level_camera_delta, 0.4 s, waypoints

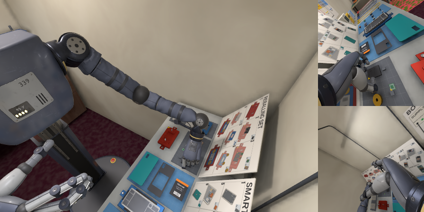R -199 269 131, 59 0 81, 80 9 -59, 96, tips 15 -12 123, 21 106 124, 4 106 125, -13 107 122, -28 104 102. L 100 720 339, -1 100 0, 40 0 92, 28, tips 16 -17 107, 16 -77 107, 6 -44 75, -10 -40 66, -21 -40 60. Camera 739, -4 70 71, 100 5 0

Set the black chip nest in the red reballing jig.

R500500500 L501525500500500500500t501501500i500500500m500500500r500500501l500500500
